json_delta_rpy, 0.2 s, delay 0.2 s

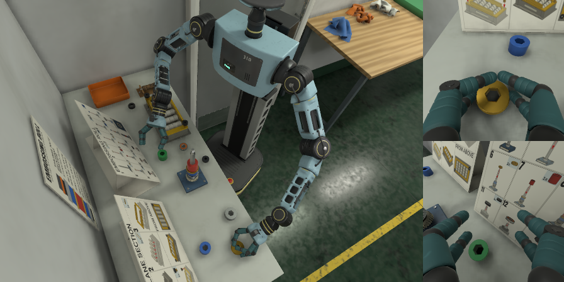R 517 -137 886, 74 38 -56, 46 -89 0, 70, tips 19 -43 131, 19 43 131, -19 43 131, -19 -43 131. L 589 419 787, 79 -30 -54, -35 -93 0, 0, tips 19 13 125, 19 -3 122, -19 -34 131, -19 32 131. Base. Camera 872 422 1893, -46 -31 -83, -64 76 7

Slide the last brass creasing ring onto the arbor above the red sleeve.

{"right": {"grip": 0.63}, "left": {"grip": 0.36, "middle": {"middle_x": 0.0, "middle_y": 4.1, "middle_z": -0.3}, "ring": {"ring_x": 0.0, "ring_y": -3.8, "ring_z": -0.6}}}
